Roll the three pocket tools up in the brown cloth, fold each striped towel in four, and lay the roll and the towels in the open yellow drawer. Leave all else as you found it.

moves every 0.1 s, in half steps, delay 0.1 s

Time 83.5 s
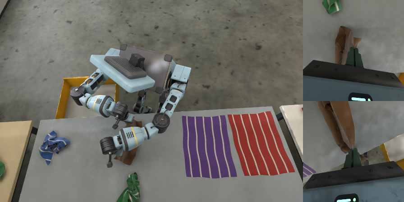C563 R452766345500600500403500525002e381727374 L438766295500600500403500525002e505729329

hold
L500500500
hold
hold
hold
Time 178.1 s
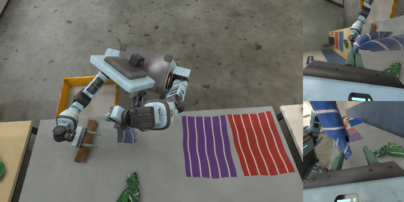C563 R419736307598519489489500401058e367759383 L449663314421558521556581485002e521693340

hold
hold
hold
hold
hold
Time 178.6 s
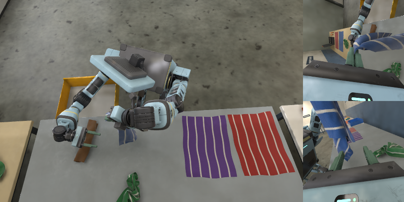C563 R419736307598519489489500401058e367759383 L449663314421558521556581485002e521693340

hold
hold
hold
hold
hold
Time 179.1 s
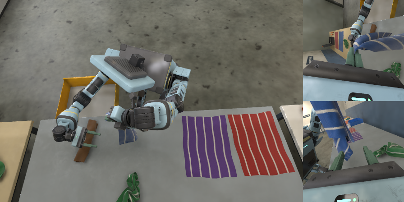C563 R419736307598519489489500401058e367759383 L449663314421558521556581485002e521693340

hold
hold
hold
hold
hold
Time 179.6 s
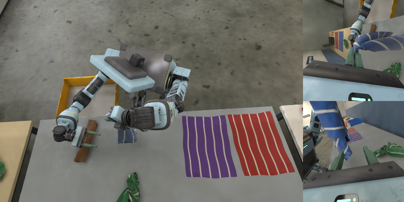C563 R419736307598519489489500401058e367759383 L449663314421558521556581485002e521693340

hold
R503500501500500500497
R512504500
R525510498
R538514497
R547516499500500500496e505512497
R551518499
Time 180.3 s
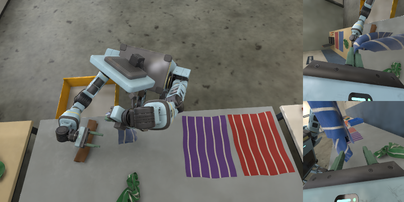C563 R425738307598519489489500401051e369762383 L449663314421558521556581485002e521693340

R553518498
R554516497
R554514497500500500495
R556514495
R555512494500500500495
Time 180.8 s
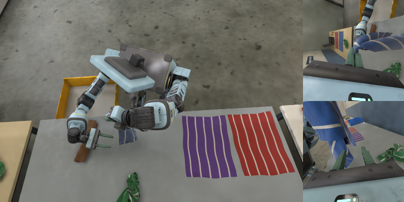C563 R440742307598519489489500401046e373766381 L449663314421558521556581485002e520692340

R543510494
R528506496
R513502499
R504500500
hold
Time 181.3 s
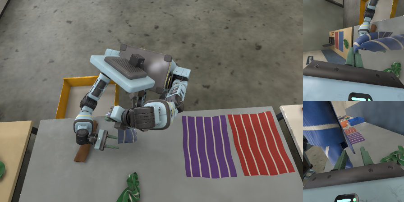C563 R448744306598519489489500401041e376768379 L449663314421558521556581485002e520693340

R500500500500500500490
hold
hold
hold
R498500501500500500489
hold
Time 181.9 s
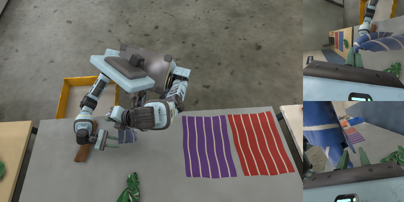C563 R448744306598519489489500401024e376768379 L449663314421558521556581485002e520693340

R500500500
R500500500500500500490
hold
R500500500500500500489
hold
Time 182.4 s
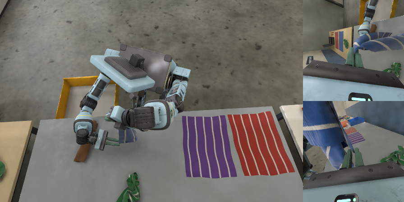C563 R448744306598519489489500401003e376768379 L449663314421558521556581485002e521693340

hold
hold
hold
hold
hold
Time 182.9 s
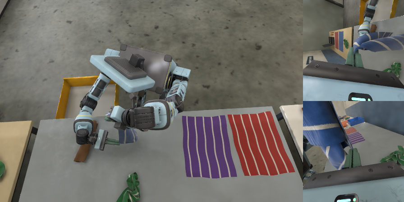C563 R448744306598519489489500401001e376768379 L449663314421558521556581485002e521693340

hold
hold
hold
R497500499499504506500e488488503 L503500498506488499500
R494498501497508511500 L505500497513476499500
R490496504497510514500 L508502495516472499500e537520477
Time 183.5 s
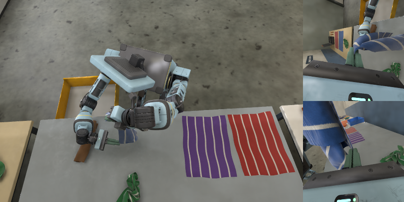C563 R448744306597521487487499401001e374766380 L449663314421558518557581491002e523695338

R492498505497510514500 L510502494514472500500
R490496506497510511500 L513502494516472499500
R487496506497510511500 L513502494516472499500
R485494507497508514500 L513504494516472499500
R486494509497510514500 L515504493516472499500
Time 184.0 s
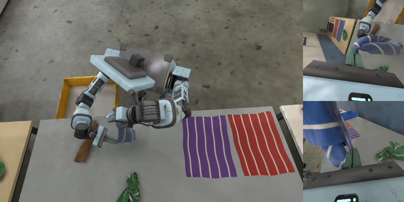C563 R445743307592532477478495403001e368762383 L452664312418556505556581518002e532699334

R486494509497510511500 L519504493516472499500
R485494510497510511500 L520504494516470499500
R483492511499510513500 L520506494517470497500
R481490512497510514500 L520506494517472497500
R482488513496510512500 L522506493516472499500
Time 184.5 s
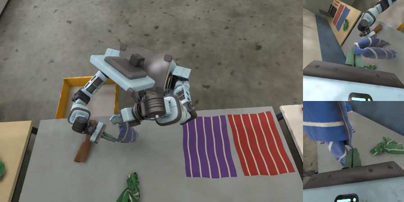C563 R441741310585542468470489405001e363758387 L457665310419558492549575544002e538700332

R482490513497510511500 L524506492516472499500e530498502
R481488514499510513500 L524508492516472499500
R479486516497510514500 L523506495516472499500
R479486516496510512500 L523508495516470499500
R480486517497508511500 L525508494515470498500
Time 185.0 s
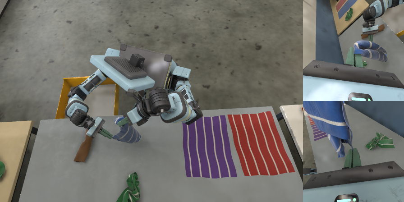C563 R436738314576550459462482409001e357753392 L463667309423560480535566566002e545700333

R480486517499510513500 L526510496515472498500
R480484517499510513500 L526512496516472499500
R478484518497510514500 L526510496516472499500
R478482518497510514500 L524512497514474496500
R474478523496510519500e484460520 L525518498503480489500
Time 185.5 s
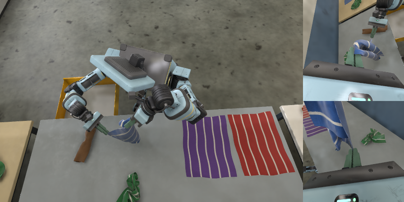C563 R430734318566557451457475413001e353747396 L470670307431565469515555582002e549699334

R469472526495510527500 L529524501494486483500
R466464533496512531500 L535530507489490479500
R467458537498512530500 L535536511488492477500
R465454538496510531500 L535542514487492480500
R466452540496510531500 L534548516489492479500e535510504
